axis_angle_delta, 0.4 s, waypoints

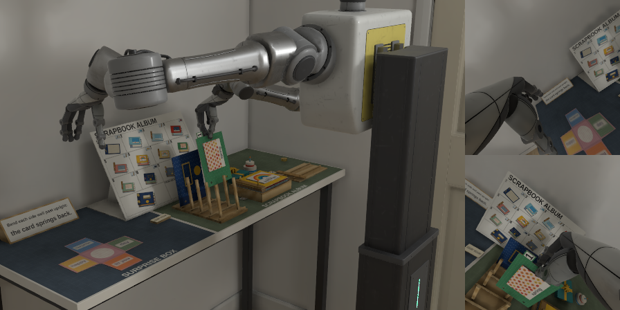R 603 -94 239, -9 0 -100, 100 0 -9, 0, tips 18 46 134, 25 58 136, 7 57 135, -11 45 62. L 574 421 338, 0 0 -100, -100 0 0, 104, tips 9 10 133, 25 -112 135, 6 -113 135, -11 -113 131. Base. Camera -681 1415 766, 59 -75 -29, -79 -62 0

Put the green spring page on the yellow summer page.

right position: 0.3 -10.1 1.8; rotation: 0.46 0.51 -0.73 4.7; thumb: 0.6 4.1 -2.5; index: -0.6 -2.4 -1.2; middle: -0.2 -2.1 -1.3; ring: 0.0 0.2 -0.2
left position: 0.0 -0.1 0.1; rotation: -0.29 0.71 0.64 0.3
base: 0.0 0.1 0.0
